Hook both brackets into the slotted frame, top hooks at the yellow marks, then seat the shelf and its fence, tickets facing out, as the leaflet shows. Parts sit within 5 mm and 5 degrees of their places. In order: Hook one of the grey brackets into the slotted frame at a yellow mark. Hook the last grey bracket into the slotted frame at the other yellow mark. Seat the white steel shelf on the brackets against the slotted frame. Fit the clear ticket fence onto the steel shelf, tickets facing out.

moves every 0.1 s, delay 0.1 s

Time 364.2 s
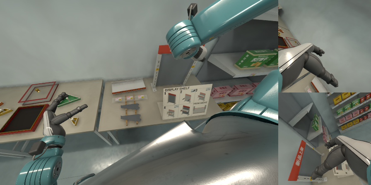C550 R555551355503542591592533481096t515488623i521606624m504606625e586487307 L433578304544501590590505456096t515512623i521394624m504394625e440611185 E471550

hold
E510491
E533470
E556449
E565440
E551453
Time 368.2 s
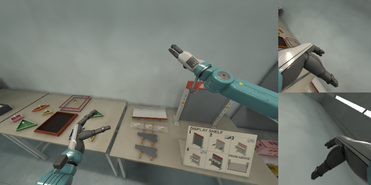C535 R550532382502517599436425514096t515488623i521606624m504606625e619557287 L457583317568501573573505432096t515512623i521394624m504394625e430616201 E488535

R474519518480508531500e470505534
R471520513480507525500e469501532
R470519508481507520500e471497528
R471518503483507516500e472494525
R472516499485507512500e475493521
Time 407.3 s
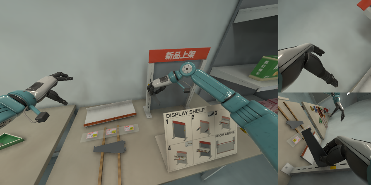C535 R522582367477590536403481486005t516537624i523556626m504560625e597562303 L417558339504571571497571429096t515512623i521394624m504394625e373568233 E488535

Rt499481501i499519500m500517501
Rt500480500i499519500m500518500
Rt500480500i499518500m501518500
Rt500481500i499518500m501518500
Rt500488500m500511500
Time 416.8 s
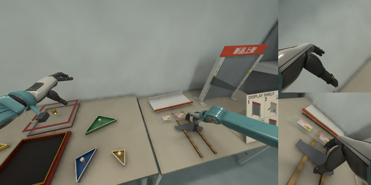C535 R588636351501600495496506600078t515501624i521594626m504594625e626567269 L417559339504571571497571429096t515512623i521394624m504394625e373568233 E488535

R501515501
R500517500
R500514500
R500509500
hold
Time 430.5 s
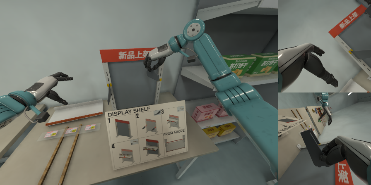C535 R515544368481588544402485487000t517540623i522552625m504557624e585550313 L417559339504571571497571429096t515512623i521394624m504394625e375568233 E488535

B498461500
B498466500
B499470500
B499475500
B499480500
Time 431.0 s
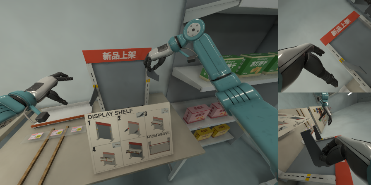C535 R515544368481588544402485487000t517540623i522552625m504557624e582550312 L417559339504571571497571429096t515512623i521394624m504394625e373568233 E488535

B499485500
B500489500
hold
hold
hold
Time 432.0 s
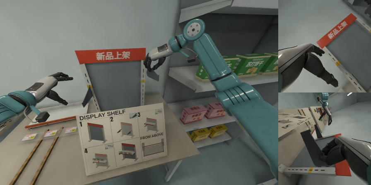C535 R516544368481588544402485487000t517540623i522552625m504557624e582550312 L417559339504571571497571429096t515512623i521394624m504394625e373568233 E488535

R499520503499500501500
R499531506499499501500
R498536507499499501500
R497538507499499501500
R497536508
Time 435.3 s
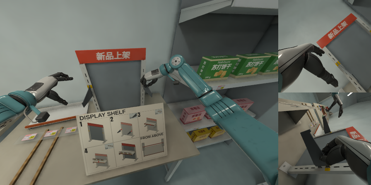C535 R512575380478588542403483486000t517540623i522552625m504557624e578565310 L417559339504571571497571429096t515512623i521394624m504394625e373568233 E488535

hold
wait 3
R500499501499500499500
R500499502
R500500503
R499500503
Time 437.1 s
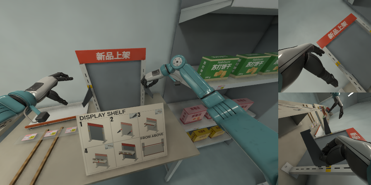C535 R513575377478588542403483485000t517540623i522552625m504557624e580566309 L417559339504571571497571429096t515512623i521394624m504394625e373568233 E488535

hold
hold
R499500503500500501500
R499500506
R499500507
R499500506
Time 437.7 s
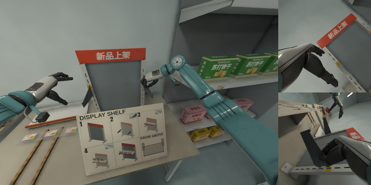C535 R512576379478588542403482485000t517540623i522552625m504557624e579565310 L417559339504571571497571429096t515512623i521394624m504394625e373568233 E488535

R499499503
hold
hold
hold
hold
R500500500499500499500
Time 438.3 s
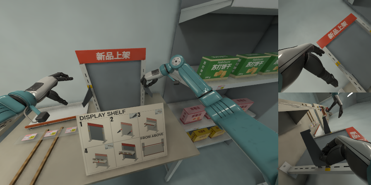C535 R512576380478588542403483485000t517540623i522552625m504557624e578565310 L417559339504571571497571429096t515512623i521394624m504394625e373568233 E488535

R500499500
hold
hold
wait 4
R500500501
R500500502
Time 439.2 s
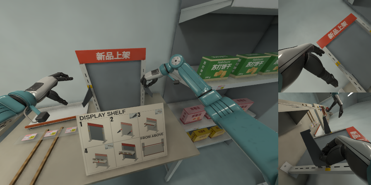C535 R512576380478589541403483485000t517540623i522552625m504557624e578564311 L417559339504571571497571429096t515512623i521394624m504394625e373568233 E488535

R499499503
R499499504
R499499504
R500499502501501500500
hold
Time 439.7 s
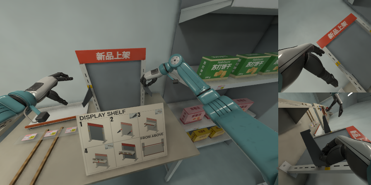C535 R511576381479588542402483485000t517540623i522552625m504557624e576563311 L417559339504571571497571429096t515512623i521394624m504394625e373568233 E488535

hold
hold
R500499502
R499499503
R499499503
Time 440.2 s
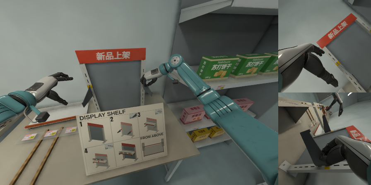C535 R511576382479588542402483486000t517540623i522552625m504557624e576563311 L417559339504571571497571429096t515512623i521394624m504394625e373568233 E488535

R499500503
R499502502
R500504501
R500506500
R500505499
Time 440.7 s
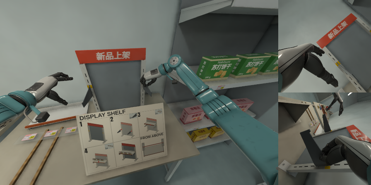C535 R511577383479588542402483486000t517540623i522552625m504557624e575563311 L417559339504571571497571429096t515512623i521394624m504394625e373568233 E488535

R500503499
R500502500
hold
hold
hold
Rt501507498i499494498m500499500 L502498502500499500500t500495501i500505501m500506500
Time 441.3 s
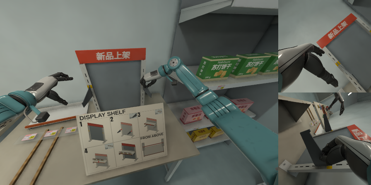C535 R511579383479588542402483486000t517540623i522552625m504557624e575564311 L417559339504571571497571429096t515512623i521394624m504394625e373568233 E488535

Rt501500500i500499500m500499500 L505496504500497500500t500489501i500511501m500511500
Rt500499500i500501500m500501500 L508495506500496500500t500489501i500512501m500512500
Rt500499500i500502500m500502500 L509494508500496500500t500488500i500512500m500512500
Rt500499500m500503500 L510492509500495500500t500488500i500511500m500512500
R501499499t500498500i500503500m500503500 L512491510500494500500t500488500i500511500m500512500
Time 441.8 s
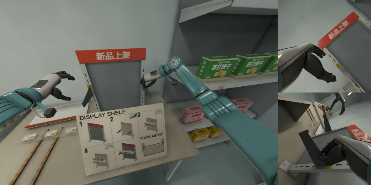C535 R511578383479588542402483486003t517538624i522554625m504558624e575564311 L420556342500571571501571429074t515498624i521410626m504409625e377571242 E488535

R501490496t499491500i500511500m500509500 L514490512500492500500t500487500i500511500m500512500
R502480492t498488500i500513500m500510500 L515489514500492500500t500489500i500511500m500512500
R503470488500502502500t498490501i499511501m500508501 L516488514500492501500t500490500i500512500m500512500
R503467485500507504500t499494501i499506500e517494497 L516488514500492501500t500491500i500513500m500512500
R501473484500516509500 L516488514501491500500t500491500i500506500m500507500
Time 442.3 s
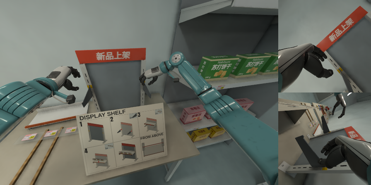C535 R512569379478588543402482488026t516527624i522568626m504569625e580562311 L428551349490571570510570430038t515481624i521428626m504428625e388572259 E488535

R500482484501524514500t500499500 L516488514501491500500t500491500i500506500m500505500
R499488485502528516500t500499500 L517489514500492500500t500497499i500505499m500502499
R498489486502529517500 L516488514500492500500t501487496i500513497m500507498
R497490486501529517500 L516488514500492500500t500500499i500501500m500501500
R496490486501529517500 L515488514500492500500t500491498i500504498m500502499
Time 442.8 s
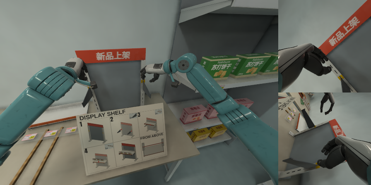C535 R512560372480581555415458531029t515525624i521569625m504569625e590571304 L436544356479571567522571433014t516468623i521441624m504437624e402568274 E488535

R497490487502529518500e485526494 L515489513500492500500t499505502i500494501m500498501
R497489487502529517500 L515489513500492501500t500501501i500499500m500501500
R497489487502530517500 L514490512500493501500t501495499i500504500m500503500e521485515
R497489488502530517500 L512491510501494500500t500502501i500498501m500500501
R497491488502528515500 L509493508501495500500
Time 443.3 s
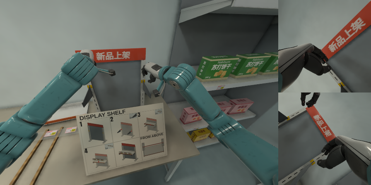C535 R510554365488574567459435564030t515524624i521569625m504569625e577583302 L443539363470571564530571436012t516466623i521441624m504438624e414561283 E488535

R497492489501525513500 L508494508500496500500
R498493492501520510500 L507495506500497500500m500499500
R498495495501514507500 L505496504500497500500
R499498497500508503500
hold
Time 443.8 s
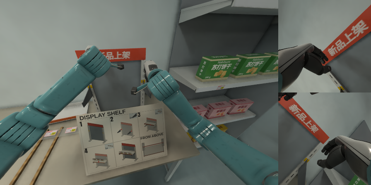C535 R510550360498571571498429570030t515524624i521569625m504569625e563585303 L446536366465571562535571438020t515470624i521436625m504436625e420557285 E488535

hold
hold
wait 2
R500501501
hold
hold
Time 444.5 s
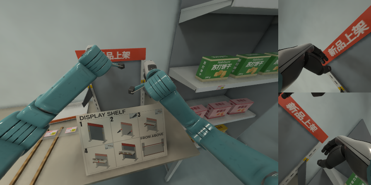C535 R510550361499571571498429571030t515524624i521569625m504569625e562585303 L446536366465571562535571438020t515471624i521436625m504436625e420557285 E488535

hold
B500502499
B500507498
R499500500 B500515496
B500522494
B500529492
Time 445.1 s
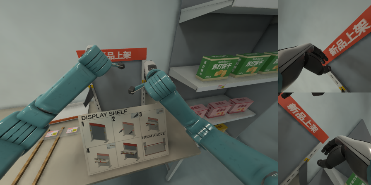C535 R510550361499571571498429571030t515524624i521569625m504569625e564585304 L446536366465571562535571438020t515471624i521436625m504436625e421557285 E488535

B499536490
B499543487
L499500500 B500549486
B500554485
B500558483
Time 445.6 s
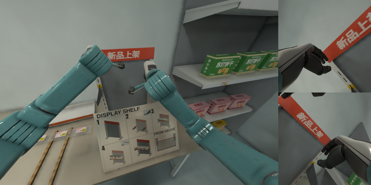C535 R510550361499571571498429571030t515524624i521569625m504569625e562585303 L446536366465571562535571438020t515471624i521436625m504436625e420557285 E488535

B500561482
B500564482
B500567481
B500569480
B500569480
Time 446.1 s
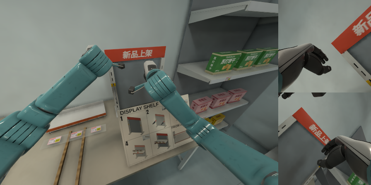C535 R510550361499571571498429571030t515524624i521569625m504569625e563585303 L446536366465571562535571438020t515471624i521436625m504436625e420557285 E488535

B500569480
B500568481
B500566481
B500563482
B500559483
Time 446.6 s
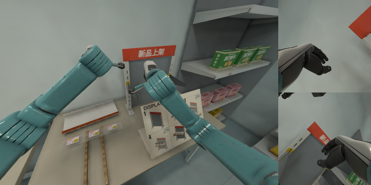C535 R510550361499571571498429571030t515524624i521569625m504569625e565585304 L446536366465571562535571438020t515471624i521436625m504436625e423557286 E488535

B500555484
B500551485
B500545487
B500539489
B500533491
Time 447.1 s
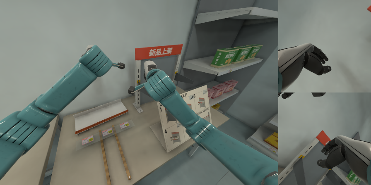C535 R510550361499571571498429571030t515524624i521569625m504569625e563585303 L447536366465571562535571438020t515471624i521436625m504436625e421557286 E488535

B500526492
B500518494
B500511497
hold
hold
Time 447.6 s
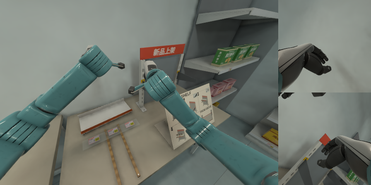C535 R510550361499571571498429571030t515524624i521569625m504569625e563585303 L447536366465571562535571438020t515471624i521436625m504436625e420557285 E488535

hold
hold
hold
R493509502498498500500 L493511501
R486519504496495499500 L486523503
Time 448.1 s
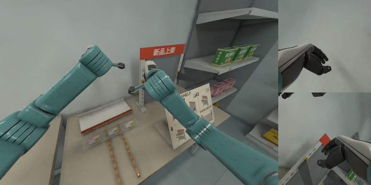C535 R509551361498572570498430571030t515524624i521569625m504569625e562586303 L445537367465571562535571438020t515471624i521436625m504436625e419559285 E488535

R477531507494491499500 L476537505500499500500
R471539509493489499500 L470546506
R467545509491488498500 L467553506500499499500e476528479
R465547510491487498500 L466555506501499499500e477526478
R464548510491487498500 L465556507501499499500e480524478
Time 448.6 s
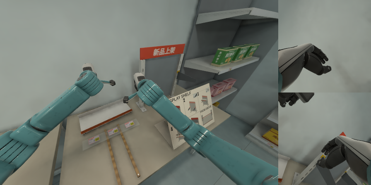C535 R491575365487582556479443579030t515524624i521569625m504569625e560591299 L428565370465571561537571440020t515471624i521436625m504436625e409572276 E488535

R464548510490487499500e494502499 L465556507500498500500e484522478
R463547510490486499500e497493505 L465555507500498500500e487519480
R464547511491486499500e494492506 L465555506e490517481
R465548511491487499500e487494504 L465556507501499499500e493516483
R466548510491487499500 L466555507e497514487
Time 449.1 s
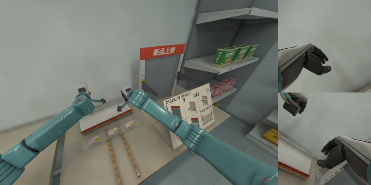C535 R473599370480590538460457581030t515524624i521569625m504569625e555590300 L411592373464571561539571441020t515471624i521436625m504436625e402583265 E488535

R470546509492489499500 L469554506500499500500e501512491
R475546508494491499500 L475552504500499500500e505512494
R483545505496493499500 L483550503e510512498
R491542503498496500500 L490547501e514511500
R497535501 L497538500e514509502
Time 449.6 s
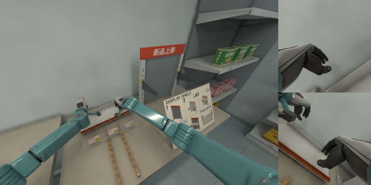C535 R462623372477594525447466578030t515524624i521569625m504569625e546589299 L399619375463571560539571441020t515471624i521436625m504436625e406589262 E488535

R499526500 L500529500
R500515500 L500516500
hold
hold
hold
hold
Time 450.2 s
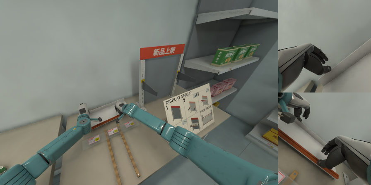C535 R462630372476594526447466578030t515524624i521569625m504569625e544590297 L399627375463571560539571441020t515471624i521436625m504436625e409591263 E488535

hold
hold
R501499501
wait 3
R497506500 L497506501
R495513500 L494513502
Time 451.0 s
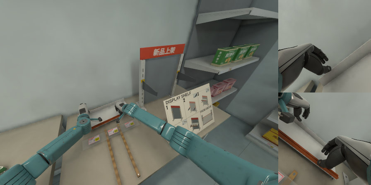C535 R461632373476594525447466578030t515524624i521569625m504569625e543590297 L398629375463571560539571441020t515471624i521436625m504436625e410591263 E488535

R495516500 L496516502
R498515500 L499515501
R500514500 L500514500
R501512500 L499512499
R500507500 L500507500
